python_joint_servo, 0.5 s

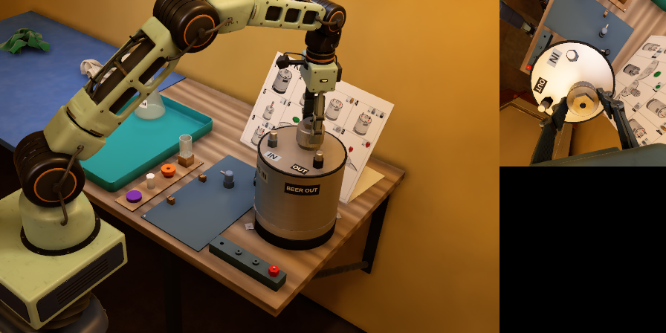R joints 26 43 12 64 -9 73 29, 615 -200 1065, 1 0 -100, 69 73 1, 66. Torso joints 400. Base. Camera -428 -765 1813, 65 46 -60, 60 -79 5
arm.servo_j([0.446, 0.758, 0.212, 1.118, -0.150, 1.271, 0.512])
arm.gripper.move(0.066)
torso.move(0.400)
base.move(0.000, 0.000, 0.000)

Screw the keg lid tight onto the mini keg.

arm.servo_j([0.308, 0.750, -0.032, 1.115, 0.015, 1.269, 1.501])
arm.gripper.move(0.050)
